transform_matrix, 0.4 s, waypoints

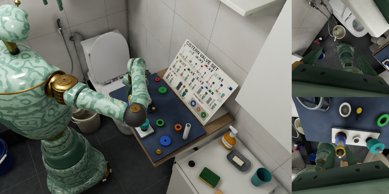R 297 -389 149, -16 9 -98, -18 -98 -6, 31. L 478 246 392, 0 0 -100, 0 -100 0, 110. Base. Camera -319 -826 1115, 53 30 -79, 50 -87 1
right matrix: 0.971 -0.178 -0.163 0.297 -0.164 -0.982 0.094 -0.389 -0.176 -0.064 -0.982 0.149; gripper: 0.031
left matrix: 1.000 0.001 0.003 0.478 0.001 -1.000 -0.002 0.246 0.003 0.002 -1.000 0.392; gripper: 0.110
base: 0.000 0.000 0.000

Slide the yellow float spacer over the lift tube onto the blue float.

right matrix: 0.981 -0.174 -0.087 0.292 -0.170 -0.984 0.050 -0.386 -0.094 -0.035 -0.995 0.148; gripper: 0.026
base: 0.000 0.000 0.001
